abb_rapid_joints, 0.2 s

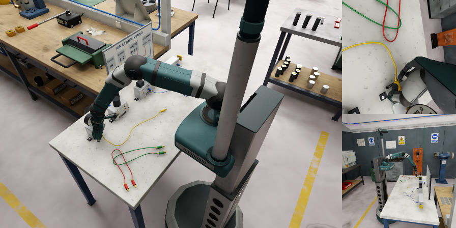R joints -28 69 78 18 -96, 614 255 57, 52 -40 -75, -31 74 -60, 11, tips 22 28 107, 18 63 108, 7 45 63. Torso joints 840. Base. Camera -240 661 1105, 44 -53 -72, -77 -64 0
MoveAbsJ [-28.0,68.7,77.6,18.4,-96.2], vmax, fine, tool0;
g_MoveTo 11.4;
Set_thumb [21.9,27.7,107.1];
Set_index [18.5,63.0,108.0];
Set_middle [6.6,45.3,63.0];
Set_torso [839.6];
Set_base [0.0,0.0,0.0];

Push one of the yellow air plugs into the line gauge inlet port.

MoveAbsJ [-25.5,62.7,85.8,22.7,-101.3], vmax, fine, tool0;
g_MoveTo 18.0;
Set_thumb [17.9,24.7,106.1];
Set_index [16.5,71.0,107.0];
Set_middle [6.6,43.3,71.0];
Set_base [0.1,0.0,0.0];
